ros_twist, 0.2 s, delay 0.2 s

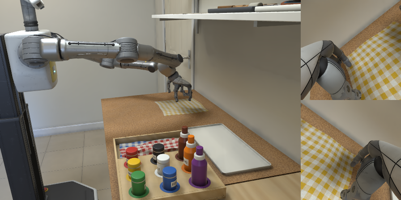R 828 -64 80, -3 -1 -100, 99 -10 -2, 40, tips 12 12 134, 16 90 136, 7 47 80, -11 43 72. L 845 124 80, -2 -1 -100, -99 10 2, 40, tips 12 -12 134, 16 -90 136, 7 -47 80, -11 -44 71. Base. Camera 298 -1429 568, 22 92 -32, 97 -25 -4

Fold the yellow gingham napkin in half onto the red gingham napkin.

right_twist: {linear: {x: 0.016, y: 0.000, z: -0.007}, angular: {x: 0.00, y: 0.00, z: 0.08}}
right_gripper: {position: 0.042}
right_thumb: {thumb_x: 0.000, thumb_y: 0.000, thumb_z: 0.000}
right_index: {index_x: 0.000, index_y: 0.000, index_z: 0.000}
right_middle: {middle_x: 0.000, middle_y: 0.000, middle_z: 0.000}
right_ring: {ring_x: 0.000, ring_y: 0.000, ring_z: 0.000}
left_twist: {linear: {x: 0.001, y: 0.003, z: -0.002}, angular: {x: 0.00, y: 0.02, z: 0.04}}
left_gripper: {position: 0.042}
left_thumb: {thumb_x: 0.000, thumb_y: 0.000, thumb_z: 0.000}
left_index: {index_x: 0.000, index_y: 0.000, index_z: 0.000}
left_middle: {middle_x: 0.000, middle_y: 0.000, middle_z: 0.000}
left_ring: {ring_x: 0.000, ring_y: 0.000, ring_z: 0.000}
cmd_vel: {linear: {x: 0.000, y: 0.000}, angular: {z: 0.00}}
